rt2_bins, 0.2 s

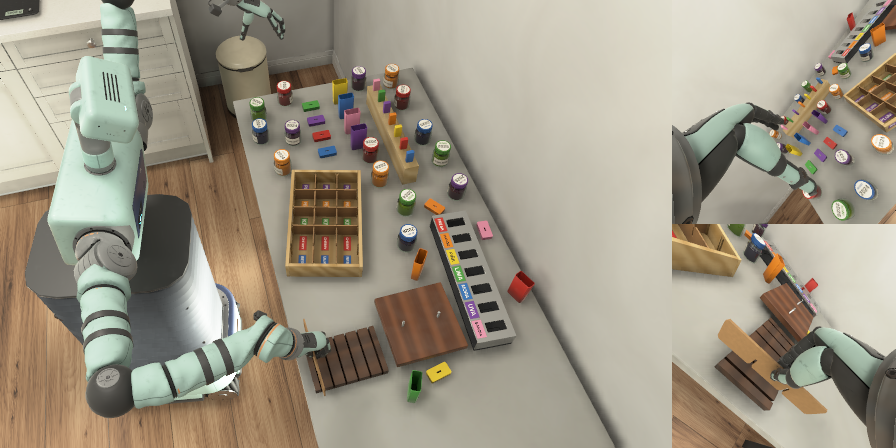R 516 -402 950, 0 -1 -100, 98 22 0, 0, tips 12 33 105, 15 43 106, 3 44 105. L 440 344 1248, 0 0 -100, -100 0 0, 81, tips 13 10 103, 18 -89 104, 3 -90 105. Base. Camera 520 -878 2158, 5 56 -82, 100 -9 0

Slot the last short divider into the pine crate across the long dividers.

0 129 136 161 128 128 150 255 128 128 128 128 128 128 128 128 128 128 128 128 128 128 128 0 128 128 128 128 128 128 128 128 128 128 128 128
